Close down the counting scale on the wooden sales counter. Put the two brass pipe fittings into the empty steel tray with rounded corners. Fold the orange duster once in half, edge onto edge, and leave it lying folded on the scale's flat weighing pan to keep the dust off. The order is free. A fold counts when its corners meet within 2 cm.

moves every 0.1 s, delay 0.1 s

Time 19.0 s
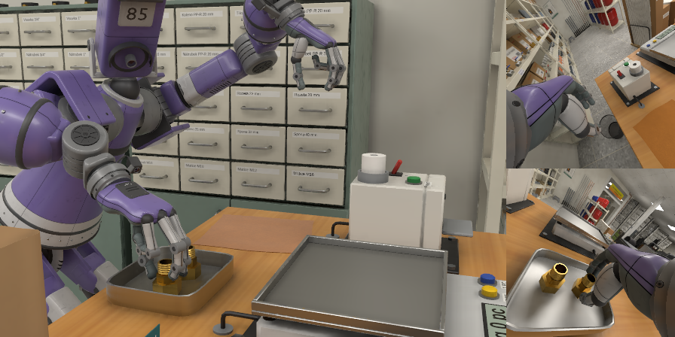C511 R470574434521596482573472438043t515518624i524576625m507576625r490540566e370513465 L535514534500600500406500535042t515482624i524425625m507425625r490460566e505497612

R500463501t500491500i500509500m500509500 L490529495
R502456504500499501500 L489532494
R510462515501496502500i500505500 L488532494499500501500
R519472527502493503500 L488533493
R526489536503490505500 L489532494e505513500
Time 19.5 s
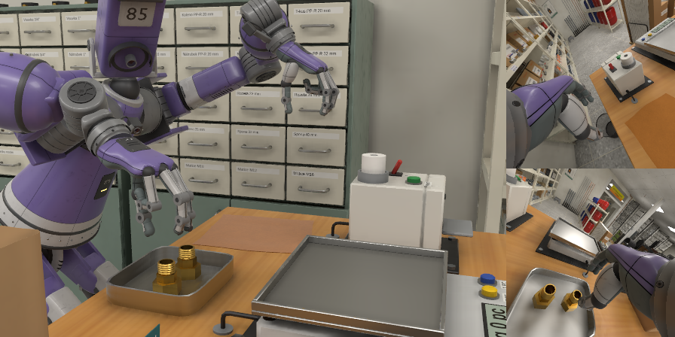C511 R472556436520596483575473439059t515510624i524584625m507584625r490540566e369505468 L530527532500600499406500535060t515490624i524416625m507416625r490460566e508504613

R529499540503488506500 L489533493e504511499
R530506540504488506500e531506486 L489531493499499500500e504511498
R530505540504488505500e534488494 L488532493e504513497
R531505542503488506500 L488533494
R531505542503488505500 L489531494
